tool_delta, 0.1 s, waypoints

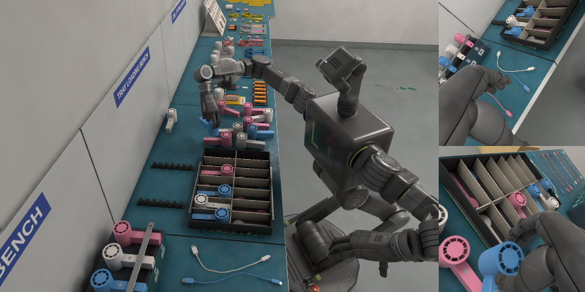R -28 811 1143, -1 100 -1, 31 -1 -95, 43, tips 15 17 124, 24 75 125, 7 75 125, -10 41 57, -22 41 52. L 347 706 405, 0 100 0, 82 0 -57, 96, tips 15 12 123, 21 -106 124, 4 -106 125, -13 -107 122, -28 -104 102. Base. Camera 1736, 0 64 77, 100 0 0

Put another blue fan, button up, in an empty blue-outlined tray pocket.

R540563499498500473486t502526493i498487498m500486496r500500500l500500500 L500499500500500500500 B500500500
